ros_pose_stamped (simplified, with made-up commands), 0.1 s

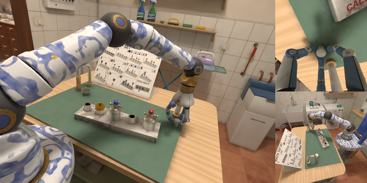R 563 -305 43, 0 0 -100, 75 66 0, 40, tips 0 -28 146, 24 14 147, -24 14 146. Base. Camera -48 -334 440, 84 33 -44, 42 -90 13
pose: {position: {x: 0.5633, y: -0.3047, z: 0.0430}, orientation: {x: 0.413, y: 0.911, z: -0.001, w: 0.000}}
gripper: {position: 0.0398}
thumb: {thumb_x: 0.0000, thumb_y: -0.0280, thumb_z: 0.1463}
index: {index_x: 0.0242, index_y: 0.0137, index_z: 0.1466}
middle: {middle_x: -0.0240, middle_y: 0.0140, middle_z: 0.1463}
base: {forward: 0.0000, left: 0.0000, turn_left: 0.000}

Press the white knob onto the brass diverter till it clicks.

pose: {position: {x: 0.5633, y: -0.3047, z: 0.0432}, orientation: {x: 0.413, y: 0.911, z: -0.001, w: 0.000}}
gripper: {position: 0.0316}
thumb: {thumb_x: 0.0000, thumb_y: -0.0244, thumb_z: 0.1464}
index: {index_x: 0.0204, index_y: 0.0118, index_z: 0.1466}
middle: {middle_x: -0.0202, middle_y: 0.0122, middle_z: 0.1463}
